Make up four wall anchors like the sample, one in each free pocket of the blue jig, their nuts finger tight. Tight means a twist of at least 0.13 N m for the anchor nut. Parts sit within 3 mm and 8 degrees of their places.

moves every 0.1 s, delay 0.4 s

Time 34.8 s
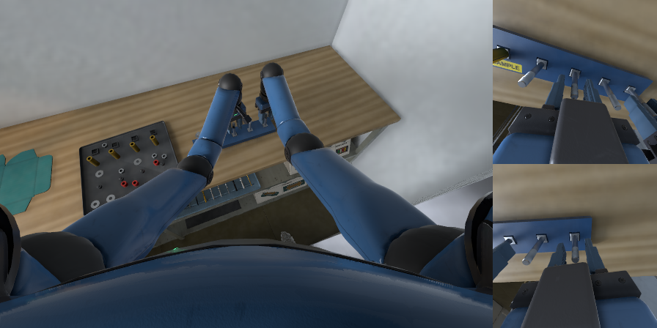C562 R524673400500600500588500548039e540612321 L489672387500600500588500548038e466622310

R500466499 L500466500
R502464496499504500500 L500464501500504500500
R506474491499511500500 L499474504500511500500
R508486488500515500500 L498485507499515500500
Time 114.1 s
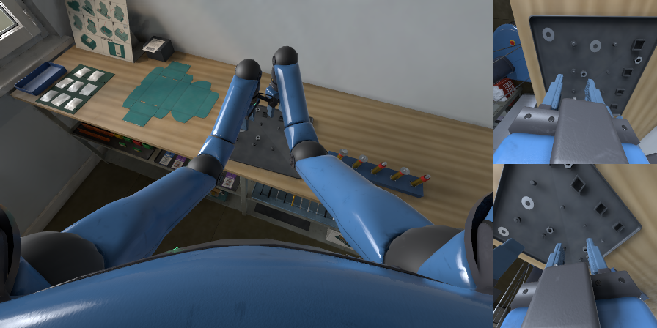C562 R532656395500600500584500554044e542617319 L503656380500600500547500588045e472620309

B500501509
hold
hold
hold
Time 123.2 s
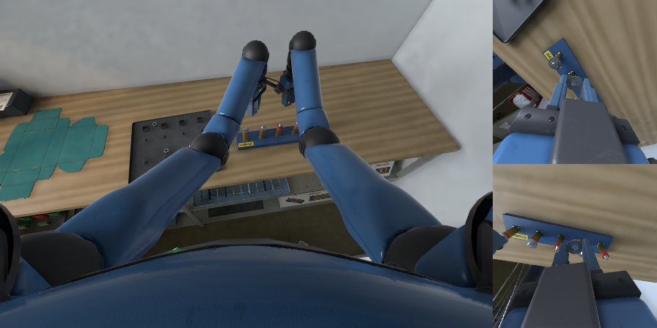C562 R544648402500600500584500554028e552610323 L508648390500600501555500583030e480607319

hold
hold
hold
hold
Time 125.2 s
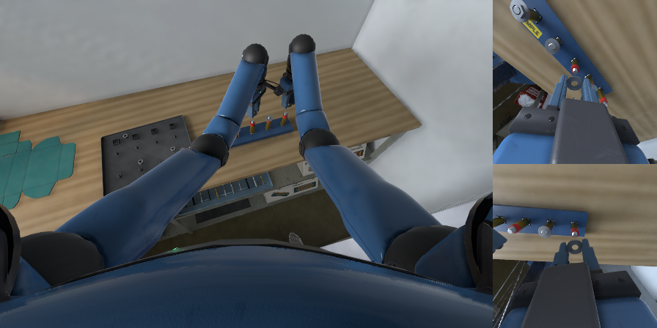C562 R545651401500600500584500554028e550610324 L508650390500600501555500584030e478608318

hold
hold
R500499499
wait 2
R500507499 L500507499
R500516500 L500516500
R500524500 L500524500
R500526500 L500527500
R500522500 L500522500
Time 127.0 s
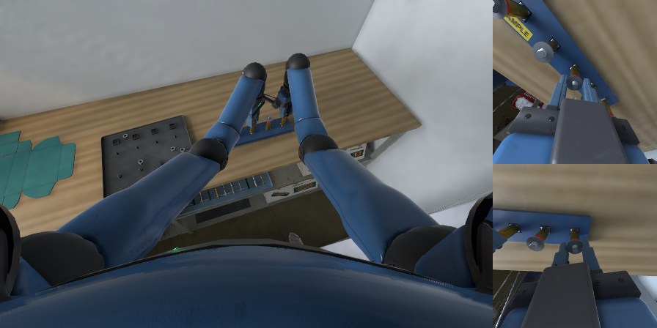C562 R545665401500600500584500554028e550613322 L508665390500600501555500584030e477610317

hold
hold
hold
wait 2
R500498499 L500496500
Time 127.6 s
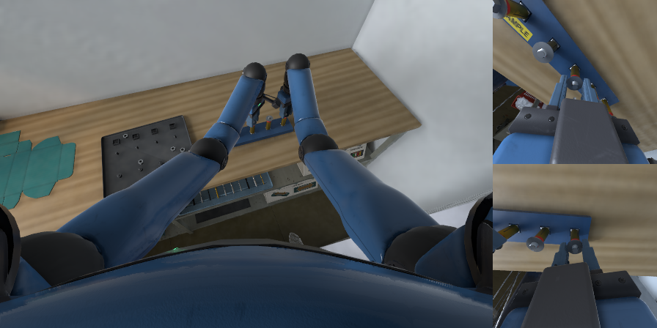C562 R545665401500600501584500554043e550613322 L508665390500600501555500584040e477610317

R500495499 L500490499
R500491500 L498483499500504500500
R500486500 L495476498500511500500
R498482498500504500500 L491478498500519500500
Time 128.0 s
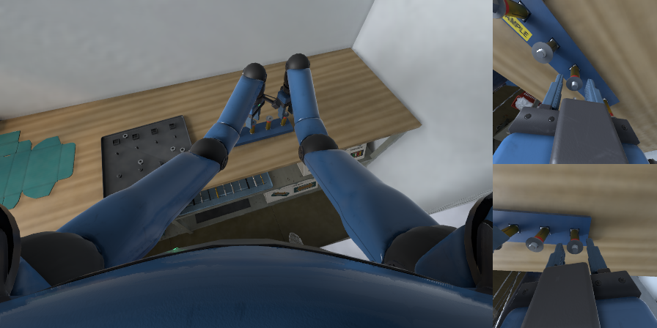C562 R545665401500600500584500554043e550613322 L508665390500600501555500584044e477610316

R495480494500511500500 L487489497499528500500
R492485490500516500500 L485497496499534501500
R491493488500520500500 L484499496500535501500
R491498488499522500500 L484500496500535500500
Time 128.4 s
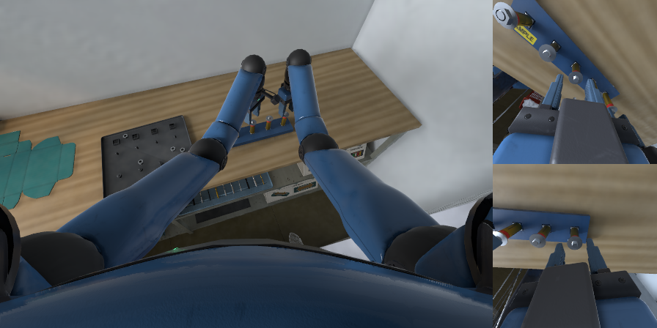C562 R544660401500600501586500552043e550613322 L506656390500600501568499573044e476611316

R491500488499522500500 L484500496500535500500
R491500489500520500500 L485500496500533500500
R492500491500516500500 L486500497500531500500
R495500494500512500500 L489500497500525501500
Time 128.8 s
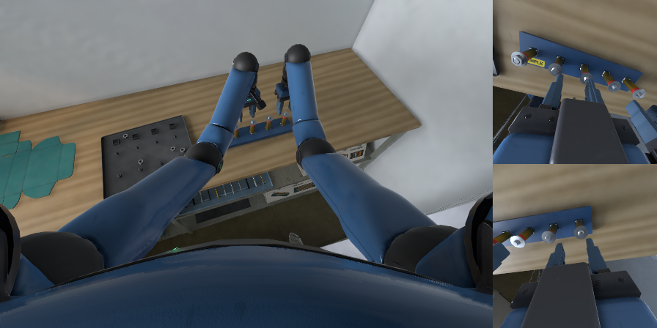C562 R541656396500600500597500525043e548616319 L499656388500600501596500529044e472615315

R497500496500507500500 L493500498500517501500
R499500497500504500500 L496500499500509500500
hold
L500499500500501500500
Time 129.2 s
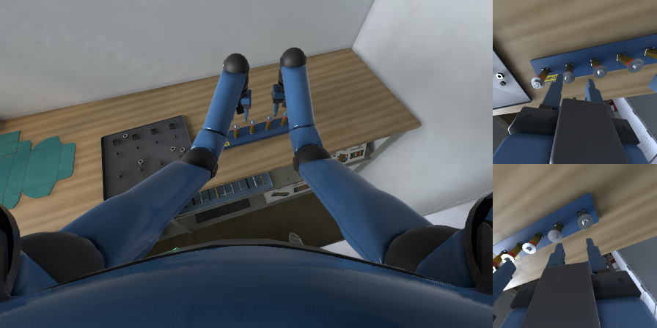C562 R538655393500600500600500501043e547619317 L494656387500600501599500487044e470618313

L500499500
hold
B500503504
B498511515
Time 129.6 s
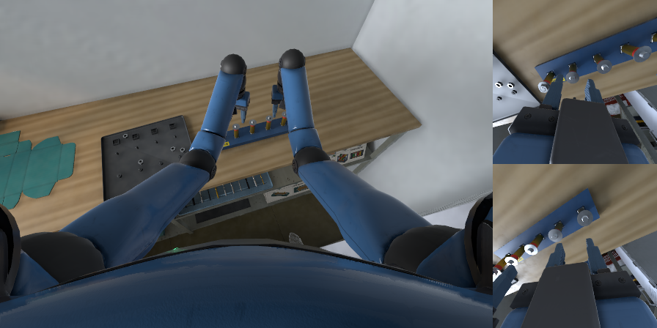C562 R537656392500600500600500496043e546620316 L492656387500600501597500475044e469619313

R498499500 B496521530
B494532545
B492540556
B490545564
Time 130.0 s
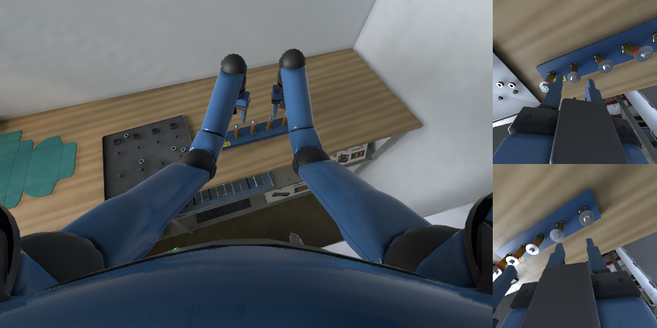C562 R536656392500600500600500496043e545620316 L492656386499600501597501475044e467619313

B489547568
L501498498500500500500 B490547567
B491543561
L502499499 B492536553
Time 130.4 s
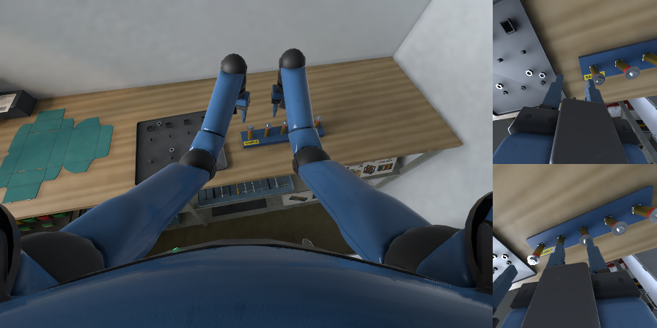C562 R537656392500600500600500496043e547620315 L492656386500600501597500475044e469618312

B494527541
B497517526
hold
hold
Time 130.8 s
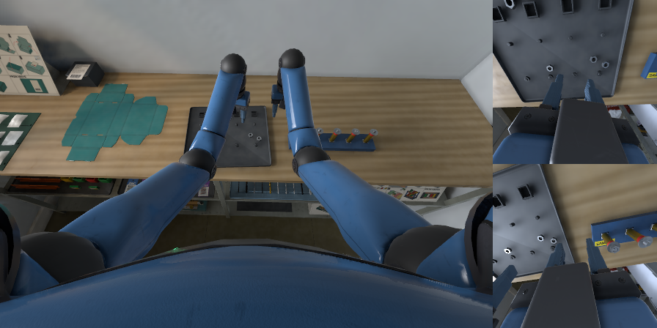C562 R537655392501600500600499496043e548620316 L493656387501600501597500475044e470618313

hold
hold
hold
hold
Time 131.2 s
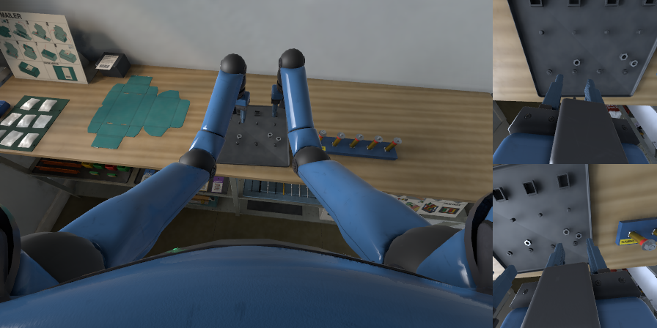C562 R537655392501600500600499496043e547620316 L493656387500600501597500475044e469618313

hold
hold
hold
hold
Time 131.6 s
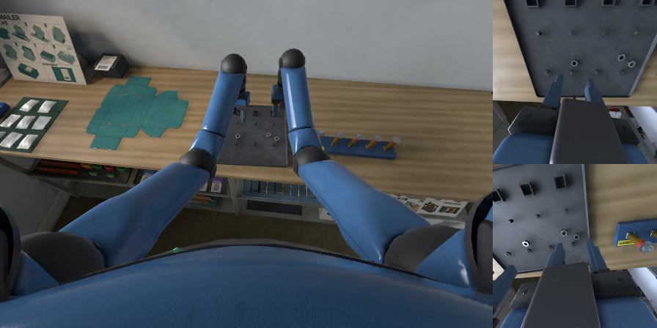C562 R537656392500600500600500496043e547620316 L493656387500600501597500475044e469618313

R499500495500500500484 L499505500500500500488
R498504489 L499513499
R499518481 L499525499
R501533475 L500535499
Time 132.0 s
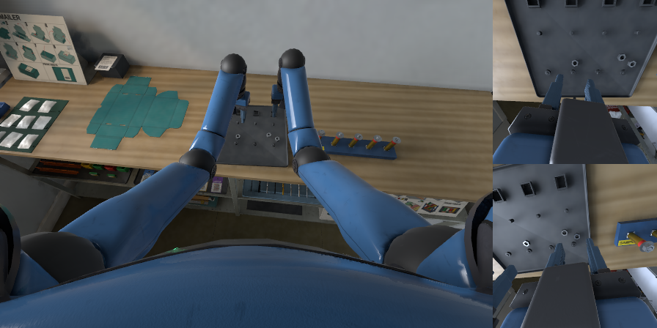C562 R537656392500600500600500496043e546620316 L492656387500600501597500475044e468618313

R501543483 L501539500
R501545495 L501537500
R500535500 L500528500
R500521500 L499518500
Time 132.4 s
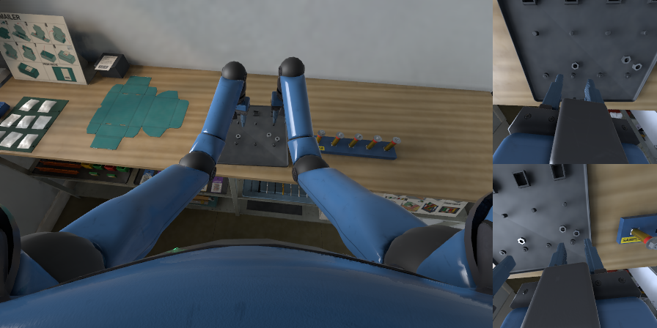C562 R537664384500600500600500496027e547628308 L492666386500600500597500475044e468620311

R499509500 L499507500
R500502499
L500499500
hold
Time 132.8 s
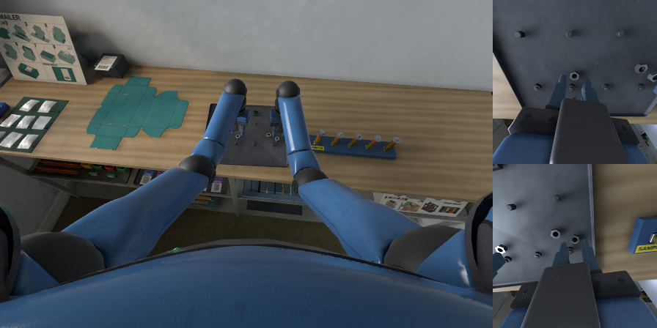C562 R537679383500600500600500496027e547631304 L492679386500600500597500475032e468622310

R500500500
hold
hold
hold
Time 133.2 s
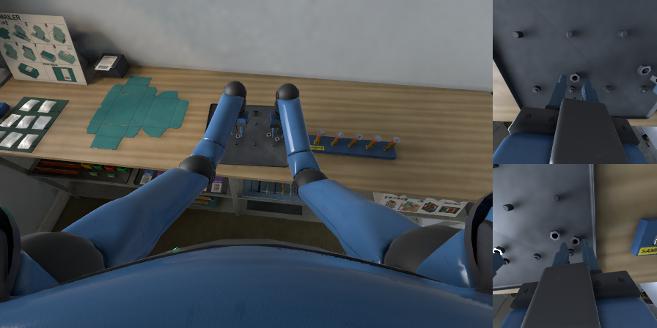C562 R537679383500600500600500496027e547631305 L492680387500600500597500475032e468622310

hold
hold
R499500500
hold
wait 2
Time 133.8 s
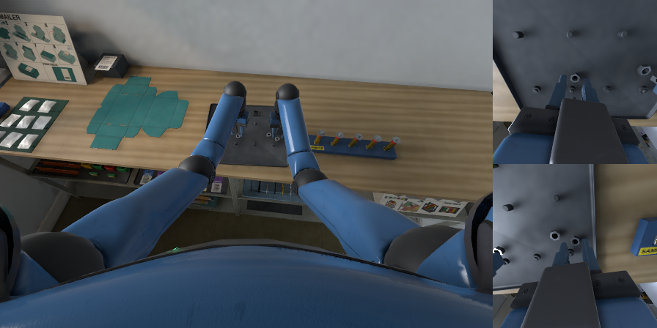C562 R537679383500600500600500496027e547631304 L492680387500600501597500475032e468622310

R500506499500502500500 L501506500
R500513499500503500500 L501513500
R500516499 L500515499
R500514500 L500514499
R500508500 L500509500
